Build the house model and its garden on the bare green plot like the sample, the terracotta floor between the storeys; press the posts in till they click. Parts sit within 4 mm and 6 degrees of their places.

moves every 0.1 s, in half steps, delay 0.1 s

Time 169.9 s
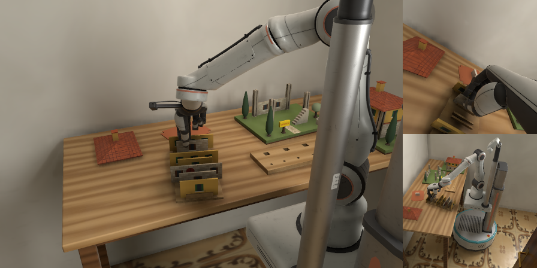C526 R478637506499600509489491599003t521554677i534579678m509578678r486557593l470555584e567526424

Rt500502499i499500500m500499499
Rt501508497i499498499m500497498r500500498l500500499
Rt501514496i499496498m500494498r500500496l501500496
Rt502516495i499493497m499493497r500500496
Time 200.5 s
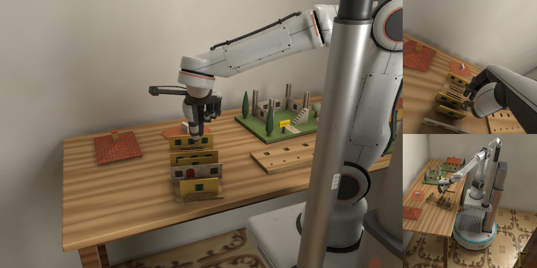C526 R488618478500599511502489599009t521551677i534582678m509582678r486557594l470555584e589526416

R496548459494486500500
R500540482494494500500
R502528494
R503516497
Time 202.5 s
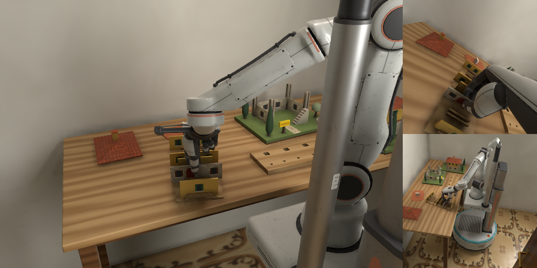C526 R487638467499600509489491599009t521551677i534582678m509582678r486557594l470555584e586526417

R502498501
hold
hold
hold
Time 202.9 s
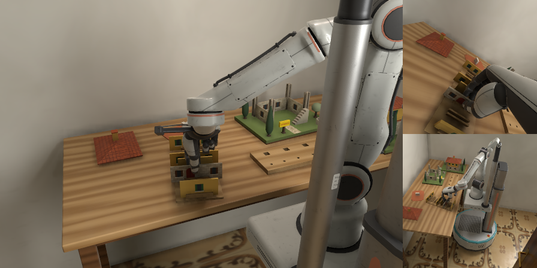C526 R487637467499600509489491599009t521551677i534582678m509582678r486557594l470555584e586526417

hold
hold
hold
hold
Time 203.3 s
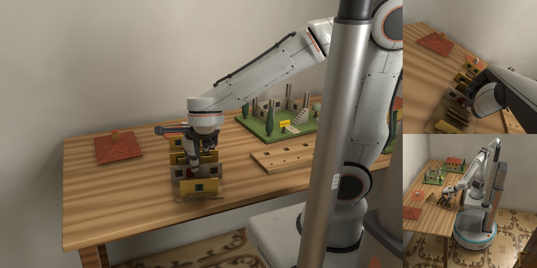C526 R487637467499600509489491599009t521551677i534582678m509582678r486557594l470555584e586526417

hold
hold
hold
hold
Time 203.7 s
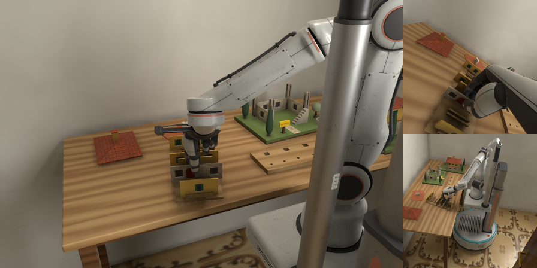C526 R487637467499600509489491599009t521551677i534582678m509582678r486557594l470555584e586526417

hold
hold
hold
hold
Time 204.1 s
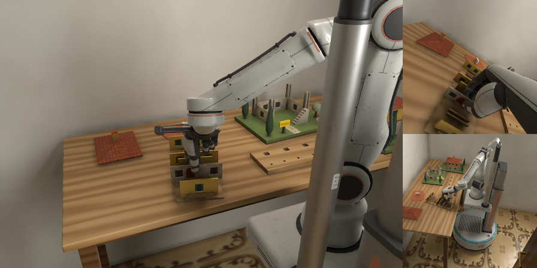C526 R487637467499600509489491599009t521551677i534582678m509582678r486557594l470555584e586526417

hold
Rt500501500i500499500
Rt500505500i500494500m500495500
hold
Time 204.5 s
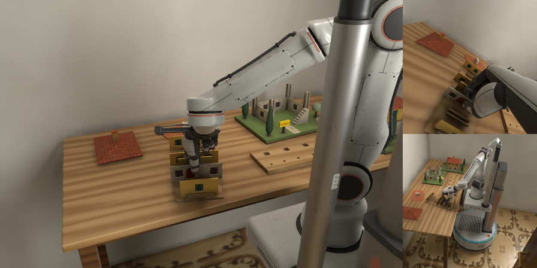C526 R487637467499600509489491599008t521552677i534581678m509582678r486557594l470555584e586526417

Rt500505500i500494500m500495500
Rt500500499i500499500m500498500
Rt500507498i499496499m500498499r500500499l500500499
Rt501512496i498494497m500496497r500500496l500501497
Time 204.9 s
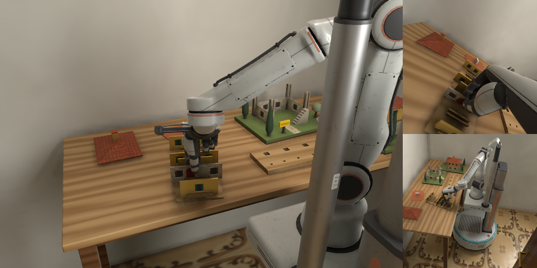C526 R487637467499600509489491599003t521553677i534577679m509578678r486557594l470555584e586526417

Rt502517495i498492497m500494497l501501496
Rr500500496l501501496
R502492501i498491497m499493497r500500496l501501496
R502480501r500500496
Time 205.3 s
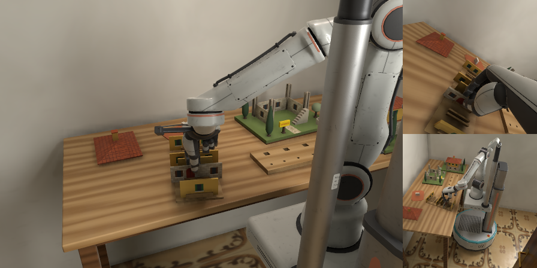C526 R487637467499600509489491599000t522556677i534577679m509578678r486557589l470556580e586526417

R502466501r500501496l500501497
R502460501r500501496l500501497
R498446511
R495428530500498500500r500501496l500501497
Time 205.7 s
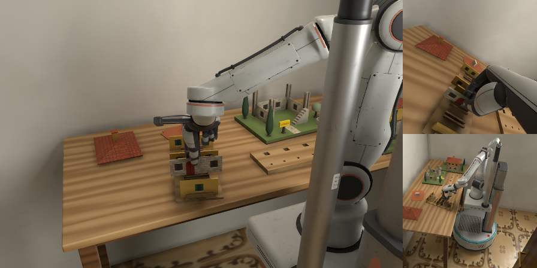C526 R487630467499600509489491599000t521556677i534576679m509577678r486558584l470558576e589526417

R495428554
R495440578498496499500
R499456595498494499500r499502498l500501498
R505466603501492498500
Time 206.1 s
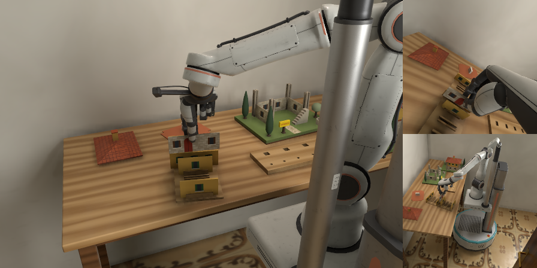C526 R485616481499600507486493599000t521556677i534576679m509577678r486558581l469559573e591527415

R514476603503494500500
R522476602503494500500r500502499
R529476600502494501500
R535478597503494503500
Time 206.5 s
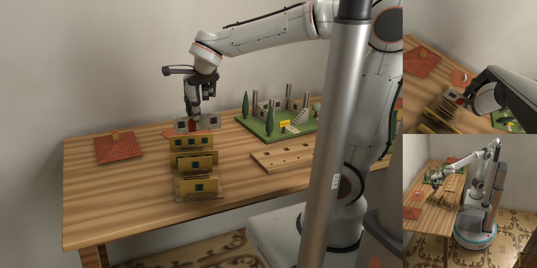C526 R488610503500600506480494598000t521556677i534576679m509577678r486561579l469560572e586526413

R543478594504494501500
R551478590503496500500
R558478588503496500500
R562478584503494500500
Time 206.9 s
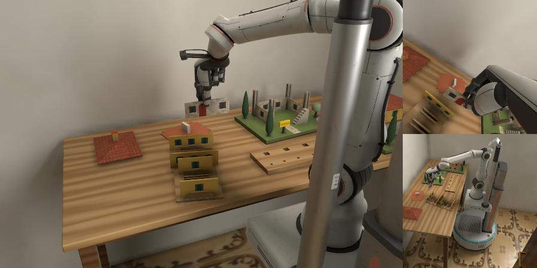C526 R498605524499600506476494597000t521556677i534576679m509577678r486561579l469560572e581526414

R568480578503494500500
R574478576503496500500
R580478570501496498500
R584480565501496498500
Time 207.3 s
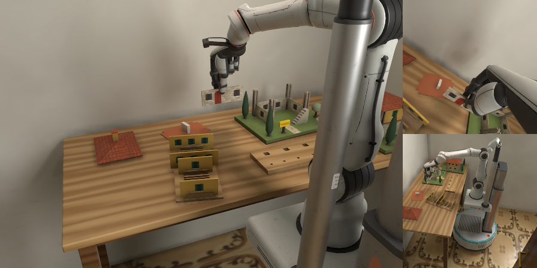C526 R513601541499600506472494596000t521556677i534576679m509577678r486561579l469560572e578525417

R586480557501494498500
R590480552501494498500
R592480546501496498500
R595480540501496498500
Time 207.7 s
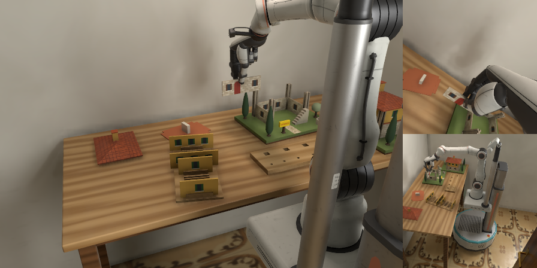C526 R532597554499600505467495594000t521556677i534576679m509577678r486561579l469560572e576525421

R599480533501496498500
R600480529501494498500
R601482522
R605484517500496497500
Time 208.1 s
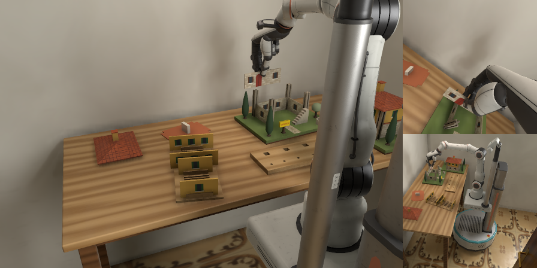C526 R553593561499600506463495593000t521556677i534576679m509577678r486561579l469560572e577526425

R603494510500494497500
R600510505
R575530499500498497500
R544544499500498497500
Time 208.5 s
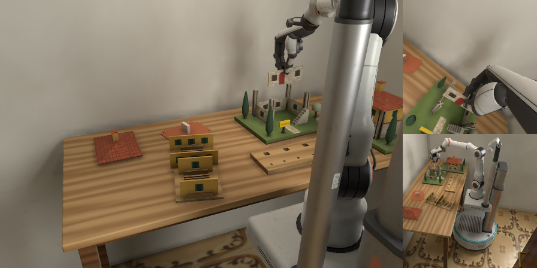C526 R575593563500600506461495592000t521556677i534576679m509577678r486561579l469560572e578526429

R518546497
R506532500
R501516498
R498506499500500500500
